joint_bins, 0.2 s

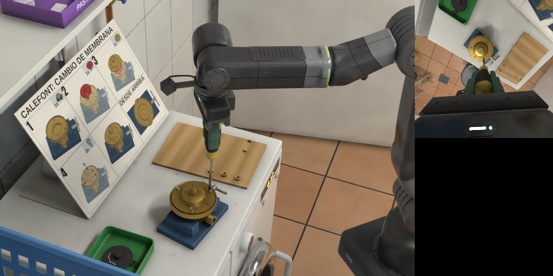R joints 20 21 67 0 91 169, 482 -221 238, 0 0 -100, -16 -99 0, 29. Torso joints 356. Camera 923 725 1152, -31 -68 -66, -91 40 1

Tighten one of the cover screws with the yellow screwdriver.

128 128 126 127 130 108 45 128
